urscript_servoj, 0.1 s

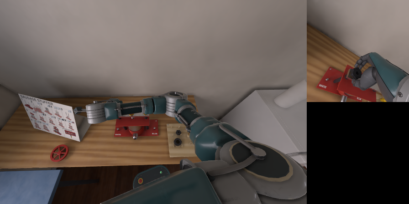R joints 54 10 -80 101 16 -109 98, 488 78 276, 2 -2 -100, 92 -39 3, 34, tips 13 19 124, 24 68 125, 6 69 125, -10 42 56, -22 42 51. Torso joints 899. Base. Camera 121 -25 838, 53 -19 -83, -33 -94 0
servoj([0.9385, 0.1732, -1.3971, 1.7618, 0.2859, -1.8960, 1.7166])
rq_move(164)
set_thumb([0.013, 0.019, 0.124])
set_index([0.024, 0.068, 0.125])
set_middle([0.006, 0.069, 0.125])
set_ring([-0.010, 0.042, 0.056])
set_little([-0.022, 0.042, 0.051])
set_torso([0.899])
set_base([0.000, 0.000, 0.0000])

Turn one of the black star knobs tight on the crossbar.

servoj([0.9377, 0.1736, -1.3983, 1.7637, 0.2840, -1.8960, 1.7183])
rq_move(139)
set_thumb([0.014, 0.014, 0.124])
set_index([0.024, 0.076, 0.125])
set_middle([0.006, 0.077, 0.125])
set_ring([-0.010, 0.041, 0.060])
set_little([-0.022, 0.042, 0.054])
set_base([0.000, 0.000, -0.0004])
